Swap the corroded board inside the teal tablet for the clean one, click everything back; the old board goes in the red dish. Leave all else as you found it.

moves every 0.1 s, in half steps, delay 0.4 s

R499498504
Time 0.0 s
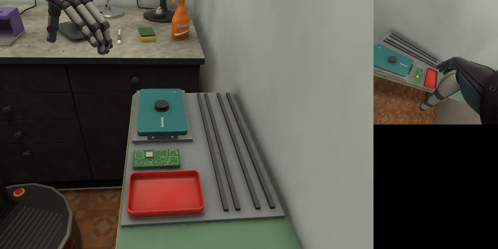C537 R458542362500600500598500480080t513490603i518589604m503590605r489590602l476588586e387495318

hold
Ri501500500r500491501l500498501
R499500502m501500500r500464495l502480506
Ri502500500m502500500r502446473l505455497
Rr502457456l506449473
Rl503468461
Rl502489471
Rl501499488
Rr500500496l501500495
Rr500501497l500501497 B504500505
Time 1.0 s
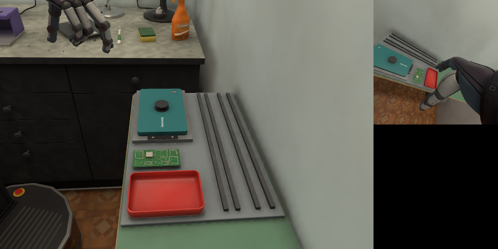C537 R458542362500600500598500480080t513490603i520589604m505590605r491536578l481543583e387495318

Rr500501497l500501497 B513499519
R501500503r500500499 B526499538
B537499554
B544499563
B546499565
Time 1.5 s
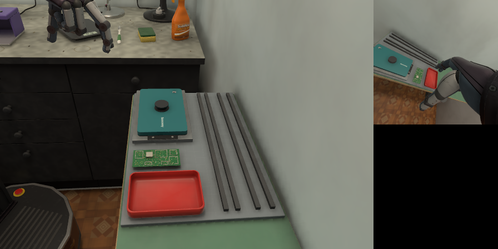C537 R458541362500600500598500480080t513489603i520589604m505590605r491534557l482533551e387495318

B542499561
B534499549
B523500534
B510500515
hold
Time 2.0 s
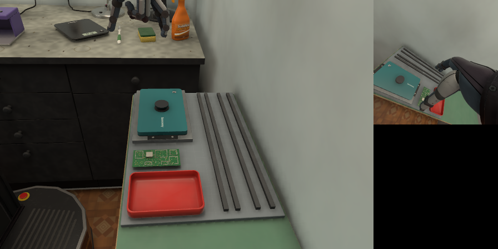C537 R479542381500600500600500497080t513489603i520589604m505590605r491534556l482533550e421495328

hold
hold
hold
hold
hold
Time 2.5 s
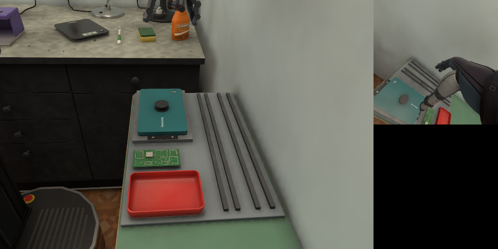C537 R494542399500600500600500510080t513489603i520589604m505590605r491534556l482533550e438495335

hold
hold
hold
hold
R499508502
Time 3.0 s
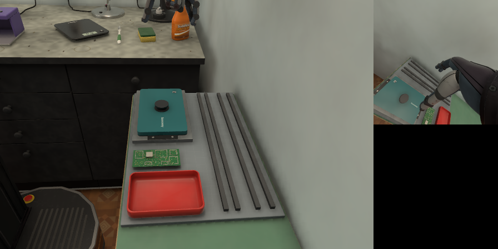C537 R493542398500600500600500509080t513489603i520589604m505590605r491534556l482533550e438495335

R504544499498502499500
R511604498496504499500
R506652500
R492666504500498500500
R481634506504496499500
R481576506
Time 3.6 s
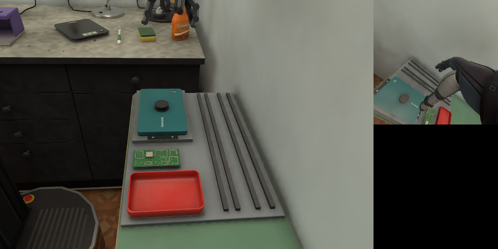C537 R493543398500600500600500509080t513489603i520589604m505590605r491534556l482533550e439496335

R489526502
R495502502500500500500
hold
hold
hold
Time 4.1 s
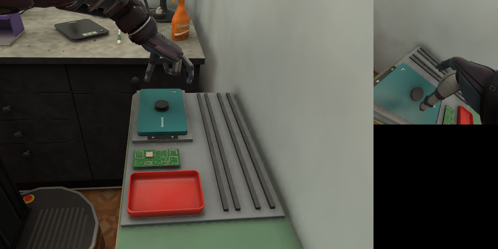C537 R493578398500600500600500509080t513489603i520589604m505590605r491534556l482533550e446512335

hold
R497496503
hold
R497496503
hold
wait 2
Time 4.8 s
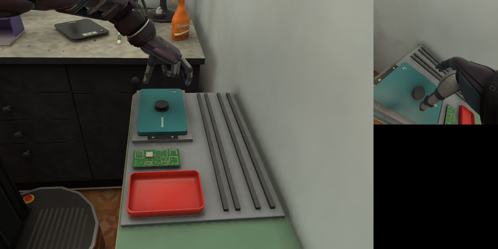C537 R492578398500600500600500509080t513489603i520589604m505590605r491534556l482533550e446512335

R490508499t500511501i500486501m500488500
R482522496t500512501i500485501
R482544496t500513501i500487500m500488500
R490562499t500504501i500501500m500498500
R496564501497500501500t501518499i500493500m500491499r500500498l500500499e513532511
R497554501t500504500i500497500m500498500r500500499l500499500
R497536503t501518498i499489499m500491499r500500498l500500499
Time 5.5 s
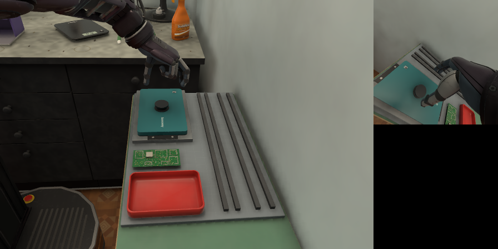C537 R491580398500600500600500509068t513498605i520577606m505581605r491534556l482533550e446513334

R497524501t499495500i500501500m500500501r500500501l500500501
R497510501
R499504502t499490500m500502500
Rt500496500
hold
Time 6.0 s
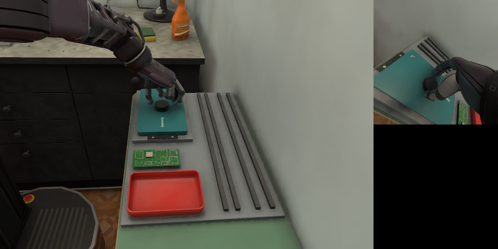C537 R489593398499600499600501509046t513512605i520569605m505572605r491534554l482532549e449520336

hold
Rt500504500i500496500m500495500
hold
Ri500496500m500495500
Rt500504500i500495500m500495500
Ri500495500m500495500
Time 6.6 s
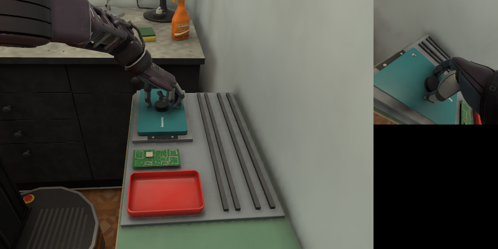C537 R490595398500600499600500509052t512507605i520571606m505572605r492534556l482533550e449522336

Rt500504500i500495500m500495500
Rt500504500i500494500m500495500
Rt500504500i500494500m500495500
Rt500505500i500494500m500495500
Rt500500499i500494500m500495500
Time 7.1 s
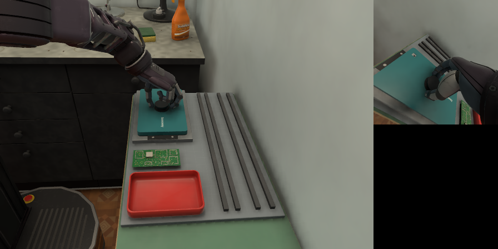C537 R490595398500600499600500509039t513512605i520564606m505563605r492534556l482533550e449522336

Rt500502500i500498500m500499500
Rt501517496i499492497m500494497r500500499l501500499
Rt503533489i498486495m500487494r500500497l501500498
Rt504541482i497480492m499481491
Rl501500498
Rt503539482m499479490r500500498l501500498
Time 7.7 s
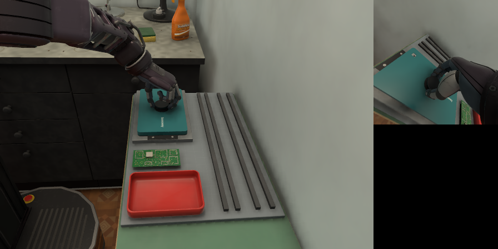C537 R490595398500600499600500509030t513514605i520556606m505558606r492534556l482533550e449522336

Rr500500498
Ri499480492r500500498l500500498
hold
Rt503538482r500500498l500500498
R498496499
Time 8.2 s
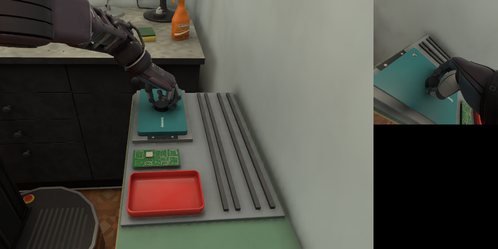C537 R490595398500600499600500510025t514519604i518555605m504558605r492533553l483533548e449522336

R498494499
R498492499t502538482r500501498l500501499
R498488499
R498486499
R498482499
R497488501
R499490502t502538483m503479490r500501499l500501499
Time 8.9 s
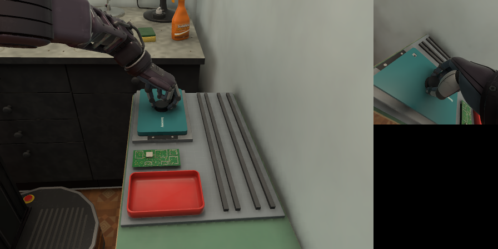C537 R489595398500600499600500510025t514519604i520555605m502557605r492533549l482533544e449522336

hold
hold
hold
Rt508537483m496477488r499501500
hold
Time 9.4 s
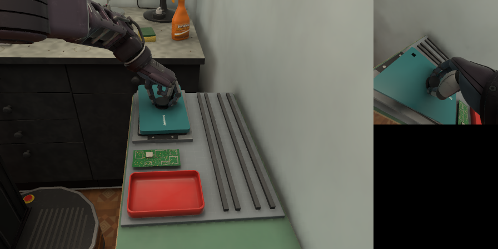C537 R490592397500600499600500509024t512520604i521554605m503558606r492534548l482534544e449520336

R499490504t510532487i496484494m497481491
R501474503t510527490i497486495m498483492
R522470503t510524492i497488496m498484493
R553482506t508522493i497488496m498486493e504490518
R581494509t506521494i498489497m499486494
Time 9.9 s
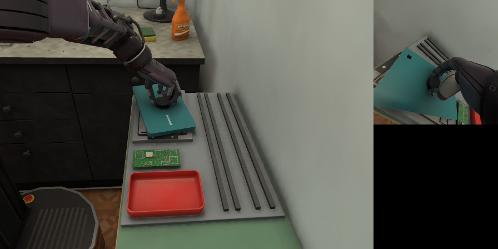C537 R490592397500600499600500509024t507520603i521554605m507559606r491536547l482535543e449520336

R594498510t503520495i498489497
R597498508t502519495i498490497m500487495
R599498507m500488495
R595502508t501519495
R586512509i499491497
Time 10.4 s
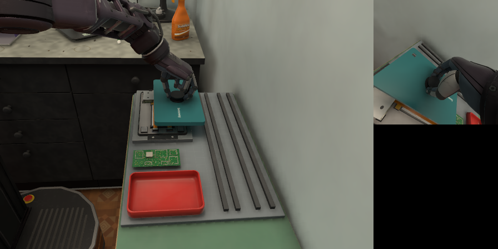C537 R502588399499600499600501509025t514519604i520555605m505558605r491536547l482535543e450518339

R563520507e509536552
R532526505t501518496
R510524501
R500516500m500489495
R499504502501500498500
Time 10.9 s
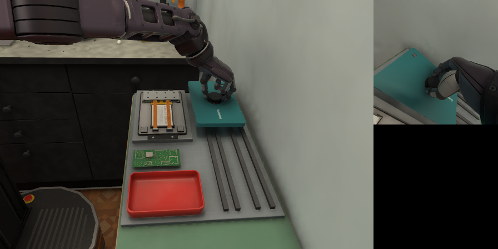C537 R523589400499600499600501509026t514518604i520555605m505558605r491536547l482535543e454527352

hold
R497500503
hold
hold
hold
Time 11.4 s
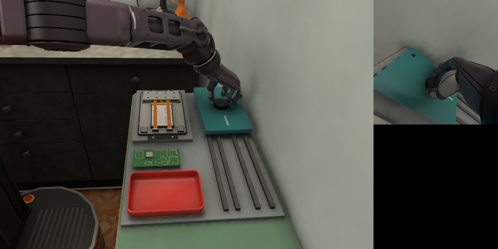C537 R528593400500600500600500509026t513518604i520554605m505558605r491536547l482535543e455531356

R497502501498504499500
R499506504496508499500
R499510504i498493498
R499510504
R497508501
R497504501
hold
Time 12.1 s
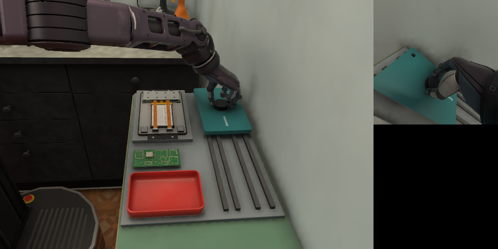C537 R528594401500600499600500507026t513518604i520554605m505558605r491536547l482535543e455532357

hold
hold
R497496501t500509498i500496499m500494498
Rt500499500i500499500m500499500
R497496501t500498500i500502500m500502500
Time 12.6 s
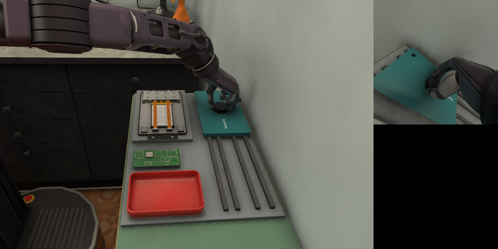C537 R528596401500600498600500506026t513518604i519555605m505558605r491536547l482535543e455533358

R497496501499502502500t500496500i499504500m500505500
Rt500491500i500514500m500512500r500500501l500500501
R499498504500500500500t500488500i500518500m500514500r500499504l500499503
Rt500493500i500513500m500509500r500499503
R497500501t500498500i500505500r500499505l501499504
Rr500499504l500500503
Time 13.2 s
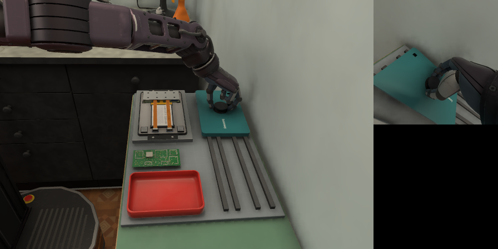C537 R528596401500600498600501505033t513514604i519558605m505561605r491536547l482535543e455533358

Ri500499500r500499504
Rr500500502l500500501
R497494501l501500501
R497478501r500500501
R494462504500496500500
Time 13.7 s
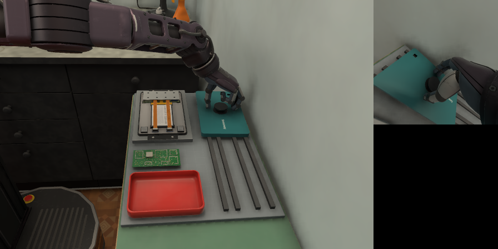C537 R528596401500600498600500506054t513506604i520573605m505572605r491534554l482534548e455533358

R482462509500478500500l500499501
R470470513500458500500
R460482518500444500500e494486456
R457492521500438500500e495496460
R454498522500436500500e494506462
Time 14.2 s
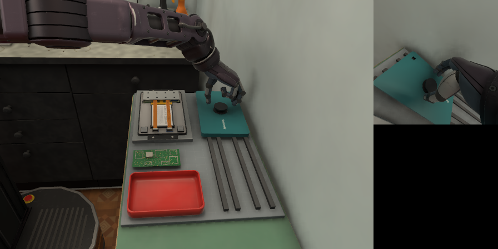C537 R527591401500600498600500508053t513506604i520572605m505572605r491534555l482534549e455531357

R455500520501436503500e495516466
R455500520501436503500
R455500520501434503500
R455500520500434500500
R453500520500434500500
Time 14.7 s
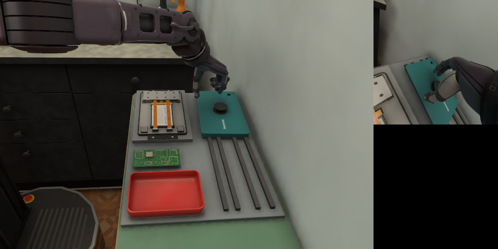C537 R518589405501600498584500555053t513506604i520572605m505572605r491534556l482533550e453528347

R452500521500434500500
R455500520502436501500
R457498521502438501500
R459498520500442500500e507510524
R467500516500454500500
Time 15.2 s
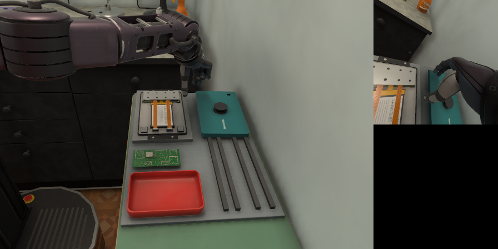C537 R507589410500600499542501591053t513506604i520572605m505572605r491534556l482533550e452535342

R478500509500470500500
R487500506499484502500
R493498502497492501500
hold
hold
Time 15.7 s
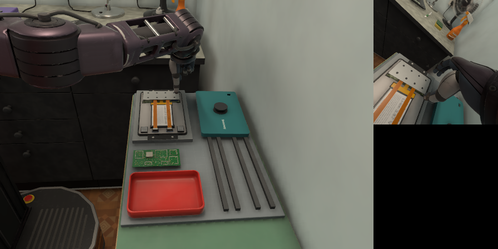C537 R498589414500600500498500600053t513506604i520572605m505572605r491534556l482533550e453540345

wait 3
R499518504501500498500
R497536503
R497540503
R497528503
R497516503
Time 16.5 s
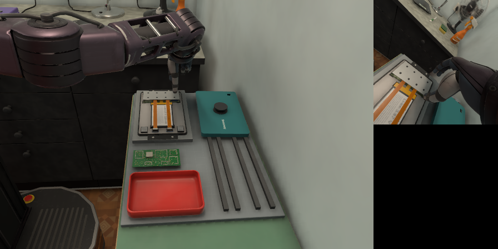C537 R496589414500600499490501600053t513506604i520572605m505572605r491534556l482533550e454540347

R497508501
hold
hold
Rt500505500i500495500m500495500
hold
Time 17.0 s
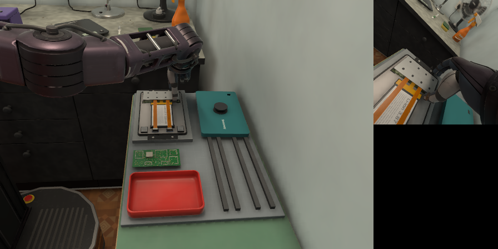C537 R496596415500600500490500600053t513506604i520572605m505572605r491534556l482533550e453545347

Rt500505500i500495500m500495500
Rt500504500i500495500m500495500
Rt500504500i500495500m500495500
Rt500499500i500495500m500495500
Ri500495500m500499500
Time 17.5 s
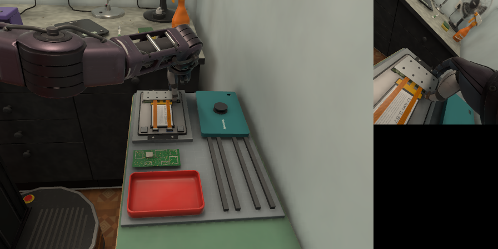C537 R496596415500600500490500600045t513510605i520568605m505568605r491534556l482533550e453545347

Rt500508499i500497500m500496499r500500499
Rr500500498l501500499
Rt500509499i500496499m500496499
Rt500508499m500496499l500500498
Ri500495499m500495499r500501499
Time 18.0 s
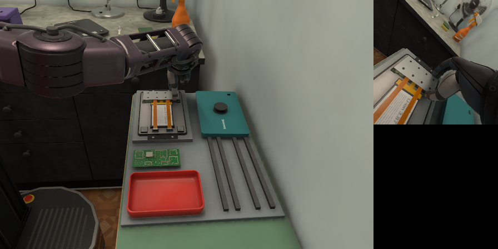C537 R496596415500600500490500600040t513511605i520563606m505563606r491534556l482533550e453545347

Rt501507499m500495499r500501499
Rt501508499i500496500r500501499
R497504501500502500500t501510499m500494499r500500499l501501499
Rt501511498i499496499r500500499
R497506501500500500500t501512498i499495499m500493498r500500499
Rt501513497r500500499
Rt501514497i499494499m499492498r500500499l500500499
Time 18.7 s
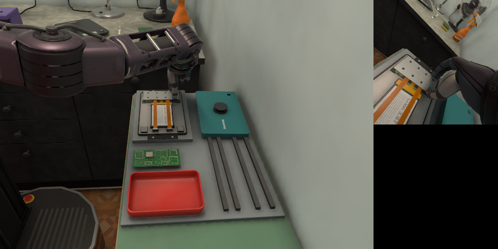C537 R496596415500600500490500600031t513517604i520559605m505561605r491534553l482533548e453545347

Rt501516496m499491497
Rt502517496i499493498r500500499
R499506502
Rt502519495i499492498m500489497
Rt502520495i499491498r500501499l500500499
Rt502522494m500488496
Ri499490498
Rt503524493m500487496r500500499
Rt503525492i499489497m500487495
hold
Rt503527491i499488497m499486495r500500499l500501499
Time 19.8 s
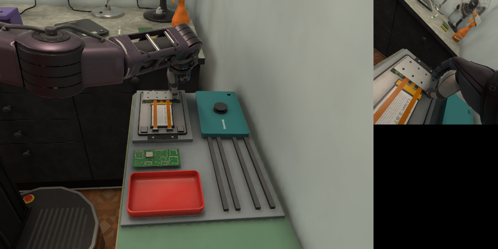C537 R496596415500600501491500600030t512517604i520559605m505561605r492535550l482534545e453545347

Rt503528490i499487496m499485494
Rt503529489
Rt503530489i498486496m499484494r500501499
R499504502t503531488
R499500502t504532487i498485495m499483493
R499498502t504533487i499484495r500500499l500500499
R499496502t504534486m500482493
R499492502t505535485i499483494
R499490502
hold
R497488501
R497494501
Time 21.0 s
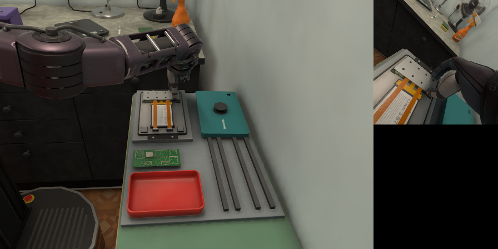C537 R496596415500600501491500600030t512518604i520559605m505561605r492536548l481535543e453545347

hold
hold
hold
hold
hold
